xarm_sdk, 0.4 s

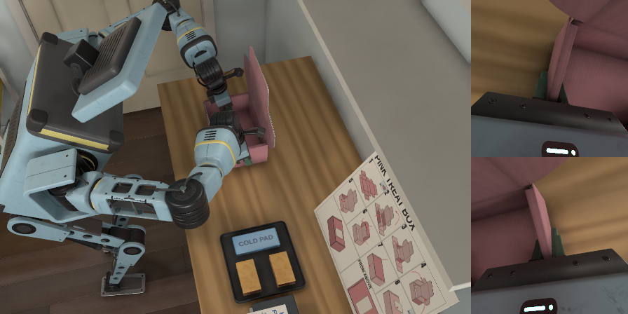R 573 -97 24, 31 2 -95, 9 -100 1, 9. L 543 132 20, 28 3 -96, 11 -99 0, 10. Base. Camera 447 -999 1271, 6 59 -80, 99 -13 -3
right.set_servo_cartesian([572.5, -96.7, 24.3, 179.7, -17.8, 5.4])
right.set_gripper_position(70)
left.set_servo_cartesian([543.4, 131.5, 19.8, 179.9, -16.1, 6.4])
left.set_gripper_position(77)
base.move(0.0, 0.0, 0.0)

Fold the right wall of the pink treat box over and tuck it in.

right.set_servo_cartesian([574.8, -97.6, 47.6, 179.0, -14.7, 5.5])
right.set_gripper_position(217)
left.set_servo_cartesian([544.7, 131.7, 45.2, 179.8, -15.1, 6.5])
left.set_gripper_position(221)
base.move(0.2, 0.1, 0.0)
